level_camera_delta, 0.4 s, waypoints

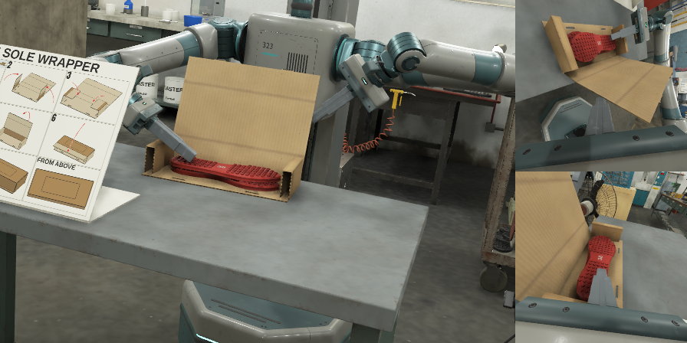R -107 409 1506, 83 54 -13, -14 -1 -99, 0. L 176 308 1604, -65 70 29, -64 -72 28, 0. Base. Camera 1278, 3 27 96, 99 -12 0

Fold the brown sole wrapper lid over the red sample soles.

R499512501501500503501 L477434436500493499501 B500500500
